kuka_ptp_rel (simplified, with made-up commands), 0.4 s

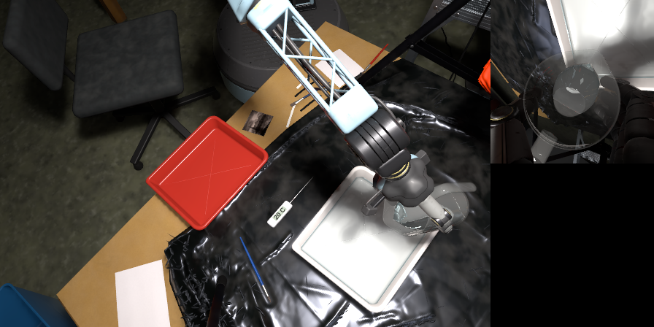R joints 11 79 54 57 141 -45 -7, 977 282 158, 18 43 -88, -81 -44 -38, 105, tips 0 -67 176, 30 58 178, 0 62 178, -30 57 178. Torso joints 303. Camera 1229 25 985, -44 -15 -89, 4 98 -18

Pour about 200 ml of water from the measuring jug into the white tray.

PTP_REL {A1 2.70, A2 3.30, A3 4.97, A4 -0.57, A5 -0.30, A6 -0.49, A7 -2.32}
GRIP(90.7)
